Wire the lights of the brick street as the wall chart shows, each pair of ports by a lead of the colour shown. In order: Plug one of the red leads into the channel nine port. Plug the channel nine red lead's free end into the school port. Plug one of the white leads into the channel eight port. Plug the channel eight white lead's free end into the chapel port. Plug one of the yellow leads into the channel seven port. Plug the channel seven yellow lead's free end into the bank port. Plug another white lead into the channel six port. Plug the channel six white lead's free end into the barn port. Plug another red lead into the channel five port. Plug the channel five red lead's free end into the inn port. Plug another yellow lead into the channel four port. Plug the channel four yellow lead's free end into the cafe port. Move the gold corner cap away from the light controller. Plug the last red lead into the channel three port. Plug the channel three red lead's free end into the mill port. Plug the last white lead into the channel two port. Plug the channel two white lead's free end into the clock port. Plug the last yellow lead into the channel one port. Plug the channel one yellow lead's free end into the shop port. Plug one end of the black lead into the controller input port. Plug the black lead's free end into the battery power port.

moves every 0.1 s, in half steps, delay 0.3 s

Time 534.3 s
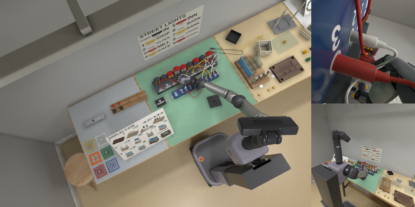C574 R505910418457552574410476464000t510530589i516546591m506538553r491537547e601868355

R500492496
Rt506521486i505480485
Rt506520487i505481486
R500494498t506521487i505480486
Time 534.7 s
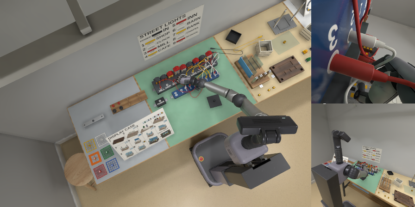C574 R505910418457552574410476464000t511530590i516546591m506538553r491537547e603868356

Rt506522486i505479485
hold
Rt506523485i505479484
hold
